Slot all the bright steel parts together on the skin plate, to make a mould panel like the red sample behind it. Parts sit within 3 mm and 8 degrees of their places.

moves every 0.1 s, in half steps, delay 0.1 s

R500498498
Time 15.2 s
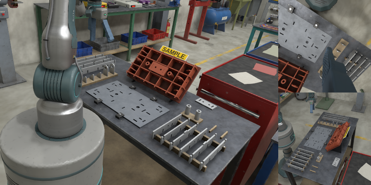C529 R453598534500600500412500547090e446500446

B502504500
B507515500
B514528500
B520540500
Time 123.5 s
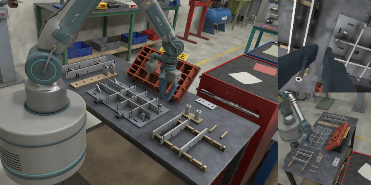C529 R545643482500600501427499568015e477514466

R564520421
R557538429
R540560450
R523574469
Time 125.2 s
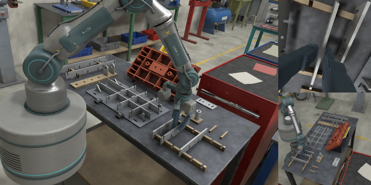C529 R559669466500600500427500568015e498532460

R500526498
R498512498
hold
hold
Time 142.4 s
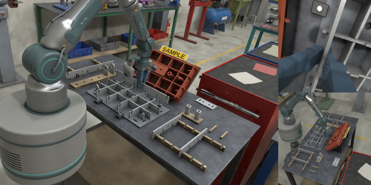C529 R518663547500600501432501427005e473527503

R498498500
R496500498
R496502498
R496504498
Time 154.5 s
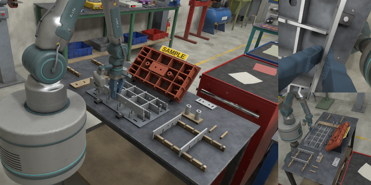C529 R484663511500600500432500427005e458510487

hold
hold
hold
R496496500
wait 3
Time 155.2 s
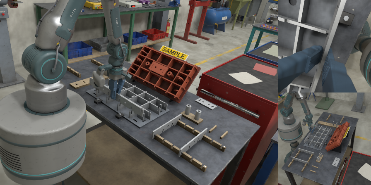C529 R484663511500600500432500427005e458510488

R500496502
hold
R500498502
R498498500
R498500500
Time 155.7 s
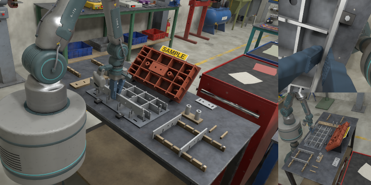C529 R484664512500600500432500427005e459511488

R498502498
R498504498
R498508498
R498510498
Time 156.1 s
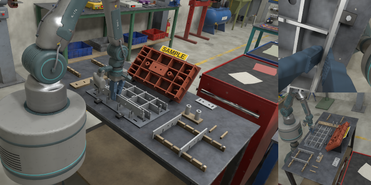C529 R484666512500600500432500427005e461512490

R498512500
R496510500
R496510498
R498510498
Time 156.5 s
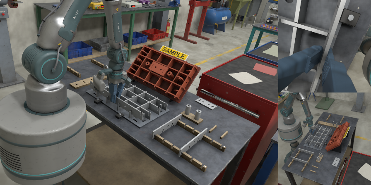C529 R484669512500600500432500427005e463515493

R498512498
R498510500
R498508500
R498508500
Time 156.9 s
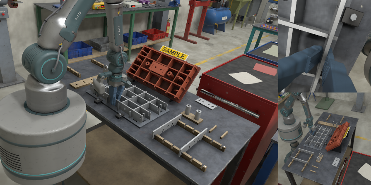C529 R484673512500600500431500427005e466517495

R498508500
R498504500
hold
hold
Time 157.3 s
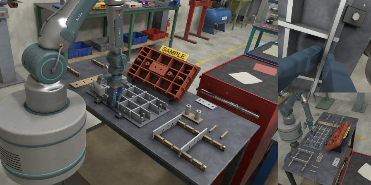C529 R484675512500600500431500427005e467519496

R498504500502498500510
R498504500502498500509
hold
hold
R498498500500500500500
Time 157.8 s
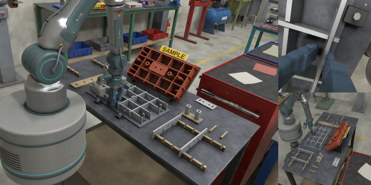C529 R484675512500600501432501427015e468519496

hold
hold
hold
hold
R496492496
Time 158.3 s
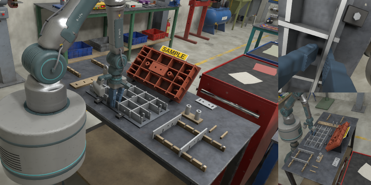C529 R484675512500600500432500427015e468519496

R494482494
R494460494
R498438496
R500416496500502500500
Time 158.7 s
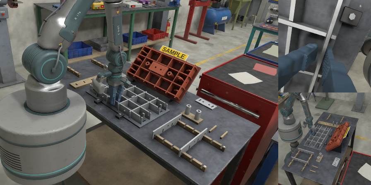C529 R484668511500600501432501427015e462513491

R504402494500504500500
R523404483500512500500
R545418470498522500500
R564446457498530502500
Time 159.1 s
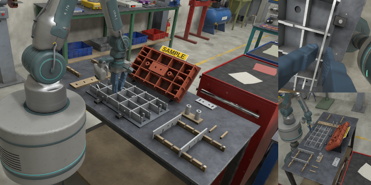C529 R488649508500600501426501433015e450504476

R574472451500536500500
R578492446500538500500
R578498446498540500500
R578500446498540500500
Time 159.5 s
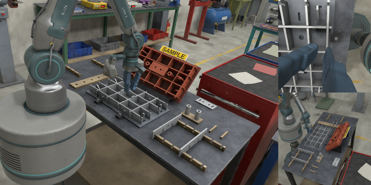C529 R504645497499600501411500455015e456504471

R578500446498538498500
R576500444498538498500
R576500446498540498500
R578500446498540498500
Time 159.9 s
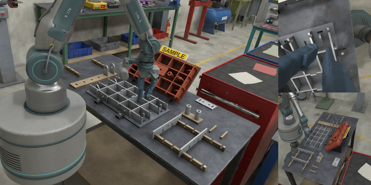C529 R521645487500600501402500482015e464507467

R578500446498538498500
R576500446500538498500
R576500446500538498500
R576500446498538500500
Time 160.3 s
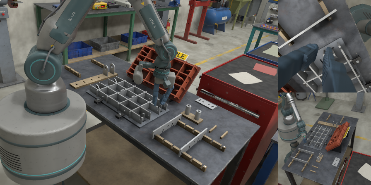C529 R538646475500600501400500510015e474512463

R576498446498538500500
R576498446500538498500
R574498447500538498500
R574498449498538498500
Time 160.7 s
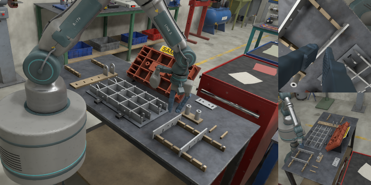C529 R554646464499600501407499537015e484518458

R576500448498538498500
R574510449500536498500
R570524451500534498500
R554546461500528498500
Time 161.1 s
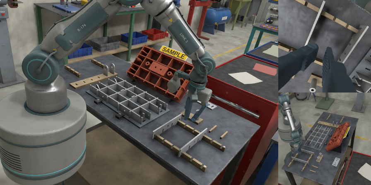C529 R570648453499600501420499561015e494527453

R537564474498520498500
R517568487498510498500
R506556496
R498532498
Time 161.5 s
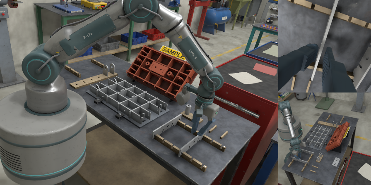C529 R576662450499600500427499568015e503537451

R496508498500500498500
hold
hold
hold
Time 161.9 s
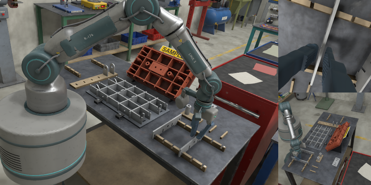C529 R576663450500600500427500568015e503538451

R498510500
R498522500502502498500
R498534500
R498538498500500500500
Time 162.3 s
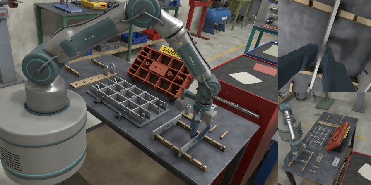C529 R576668450501600501427500569015e505540451

R500536498
R500526500
R498512498
R498502498
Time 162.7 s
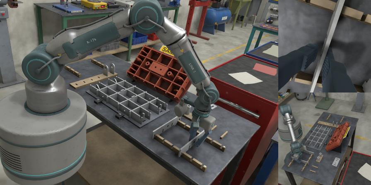C529 R576674450500600500427500568015e507544451

hold
R498496500500500500485
hold
hold
hold
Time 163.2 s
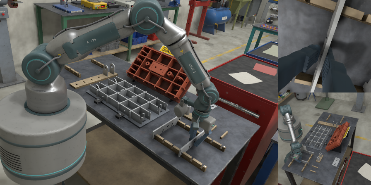C529 R577674450500600500427500568006e507544451

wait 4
R496496500
hold
hold
R496480500
R496460500
R496430500
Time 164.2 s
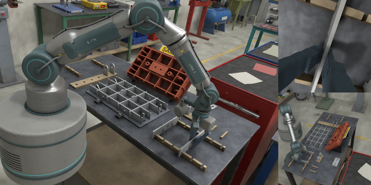C529 R577672450500600500427500568006e506542451

R492410502
R483398515
R467404532
R446432553
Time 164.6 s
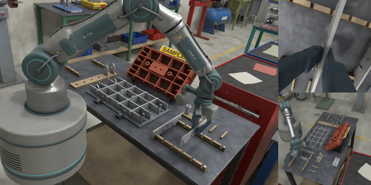C529 R574655452500600500427500568006e497530453

R431462569500500500500
R423482578
R421490578
R419494578
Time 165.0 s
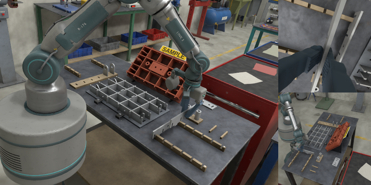C529 R560648467501600500427501569006e486521460

R419494578
R419494578
R419494578
R421496578
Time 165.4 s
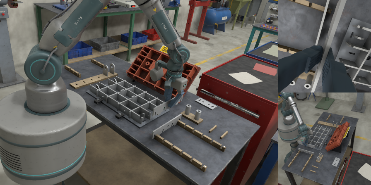C529 R544648483501600500427501569006e477515468

R421496578
R421494578
R419494578
R419494578
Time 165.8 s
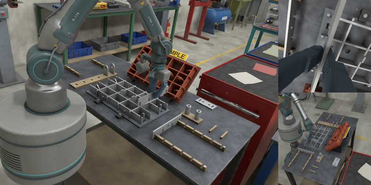C529 R527648500501600500427501569006e469511475

R419496578
R422496580
R422494580
R422494580
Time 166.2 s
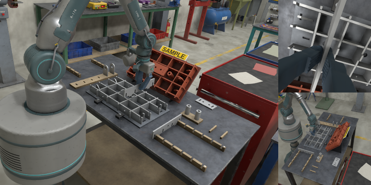C529 R511648517501600500427501569006e461510483

R419496578
R420496580
R422494580
R422494580
